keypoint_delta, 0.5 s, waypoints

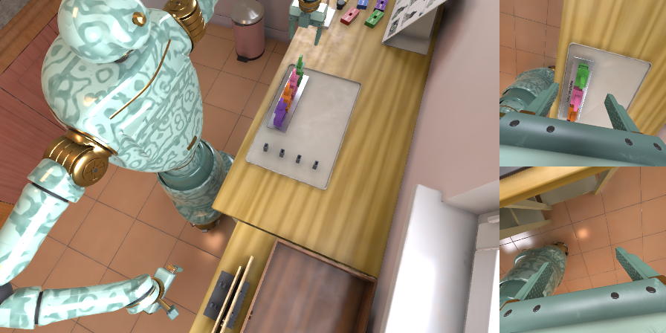R -326 902 -59, 0 100 0, -45 0 -90, 110. L 141 689 746, 0 100 0, 92 0 -39, 80. Base. Camera 1696, -7 93 36, 100 7 0

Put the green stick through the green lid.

R500500500 L505479515499501499499501499 B500500500
